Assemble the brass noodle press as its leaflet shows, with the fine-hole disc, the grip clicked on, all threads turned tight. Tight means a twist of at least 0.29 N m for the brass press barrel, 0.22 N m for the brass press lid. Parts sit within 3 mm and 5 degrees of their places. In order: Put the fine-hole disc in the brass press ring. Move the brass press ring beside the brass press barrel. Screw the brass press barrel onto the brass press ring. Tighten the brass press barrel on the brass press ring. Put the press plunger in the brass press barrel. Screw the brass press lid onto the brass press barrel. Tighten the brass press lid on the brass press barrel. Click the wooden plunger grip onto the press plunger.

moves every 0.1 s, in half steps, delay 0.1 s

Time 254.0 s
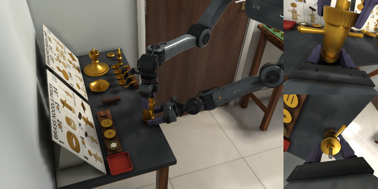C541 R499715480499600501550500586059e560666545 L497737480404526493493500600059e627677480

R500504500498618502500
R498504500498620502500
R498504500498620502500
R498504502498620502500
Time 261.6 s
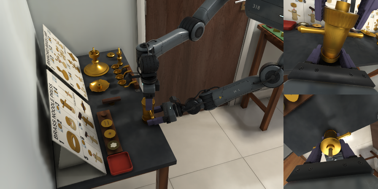C541 R499716480499600500520500598059e553658544 L497737480404526493493500600059e627677480

R498498500498618502500
R496498500498618502500
R498498500498616502500
R498498498498616502500
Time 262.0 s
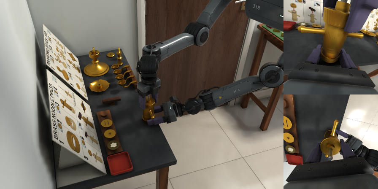C541 R499716481499600501589500545059e559664545 L497737481404526493493501600059e627677480

R498498498498616502500
R498498500498618502500
R498498500498618502500
R498498500498616502500
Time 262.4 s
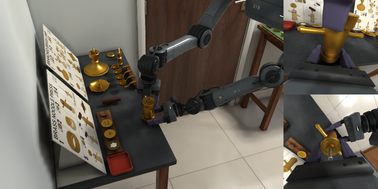C541 R499716480499600501595501469059e561666545 L497737481404526493493501600059e627677480

R498498500500616502500
R498498500500618502500
R498498500500618502500
R498498500500616502500
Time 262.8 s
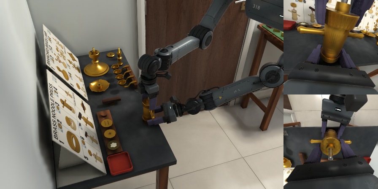C541 R499716480500600500535500406059e562667545 L497737481404526493493500600059e627677480

R498498500500616500500
R498498500500616500500
R498498500500616500500
R500498498502618500500
